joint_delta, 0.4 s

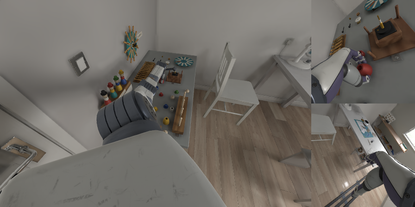R joints 110 4 -83 69 -108 90 -116, 621 66 1240, 0 0 -100, 100 0 0, 96, tips 15 -12 123, 21 106 124, 4 106 125, -13 107 122, -28 104 102. L joints 24 51 25 35 15 -49 23, 405 845 801, 0 0 -100, -34 -94 0, 34, tips 15 -22 124, 24 -70 125, 6 -72 125, -10 -41 63, -21 -39 57. Torso joints 725. Base. Head 71 48. Camera 76 74 1435, 22 63 -75, 94 -33 0

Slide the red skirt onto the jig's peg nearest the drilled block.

R500501500502500501501500 L405495548626577449425485t501483496i499508498m500507498r500499495l500500496 B500500500
